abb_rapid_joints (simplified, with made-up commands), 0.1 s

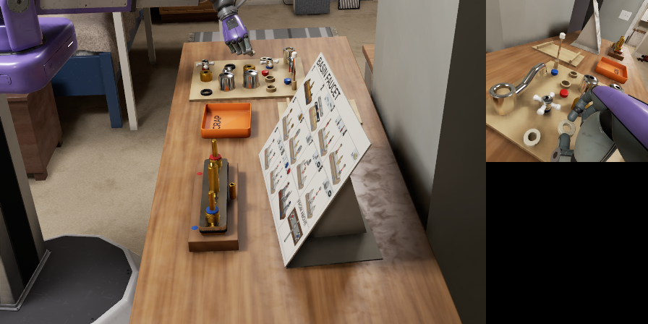R joints -47 78 215 -42 -87 139, 620 411 40, 37 8 -93, 20 -98 0, 6, tips 18 29 104, 18 66 105, 6 33 77, -8 30 70, -17 31 62. Torso joints 708. Camera 832 -1480 824, -11 84 -53, 99 11 -4
MoveAbsJ [-47.3,77.9,214.7,-41.5,-87.0,138.9], v10, fine, tool0;
g_MoveTo 5.6;
Set_thumb [17.7,29.3,103.7];
Set_index [17.7,66.4,105.2];
Set_middle [6.5,33.5,77.4];
Set_ring [-8.5,29.9,70.0];
Set_little [-17.2,31.4,61.9];
Set_torso [707.6];

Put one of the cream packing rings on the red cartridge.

MoveAbsJ [-43.9,79.0,178.1,-42.3,-83.9,132.6], v1500, fine, tool0;
g_MoveTo 3.1;
Set_thumb [17.7,30.3,102.8];
Set_index [17.9,63.8,103.8];
Set_middle [6.4,33.5,76.9];
Set_ring [-8.8,30.0,68.5];
Set_little [-16.5,31.5,63.1];
